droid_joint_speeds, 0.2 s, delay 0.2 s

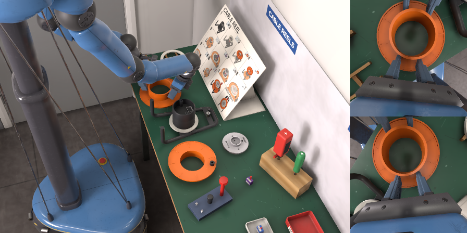R joints -23 20 50 18 -80 60, 436 8 30, -25 23 -94, 67 74 0, 40. L joints -19 -19 95 9 -57 153, 339 94 28, 26 -23 -94, -67 -74 0, 41. Torso joints 845. Base. Camera 20 -1293 1496, 20 61 -77, 95 -31 0

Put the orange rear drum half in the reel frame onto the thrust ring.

[0.13, -0.35, 0.92, -0.01, -0.44, 0.44, 0.58, 0.07, 0.04, 0.37, 0.14, -0.48, -0.44, 0.57, 0.000, 0.000, 0.000, 0.00]
